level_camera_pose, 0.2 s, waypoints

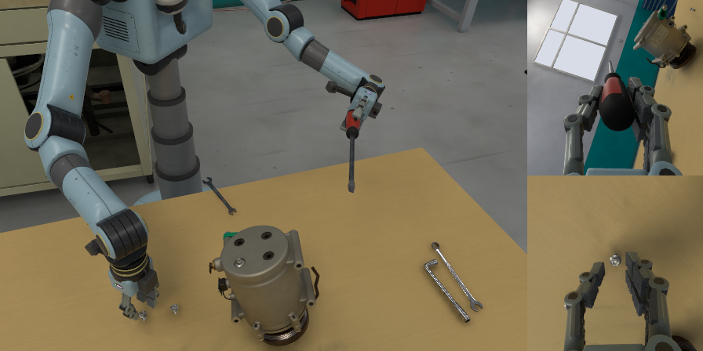R -241 777 487, -5 100 3, 47 0 88, 27. L 217 571 853, -36 -14 -92, -27 96 -4, 30. Camera 824, 1 65 76, 100 -1 0
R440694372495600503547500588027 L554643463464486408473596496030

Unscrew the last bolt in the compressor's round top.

R441679371500600498572502570027 L554643463463485408473596495001
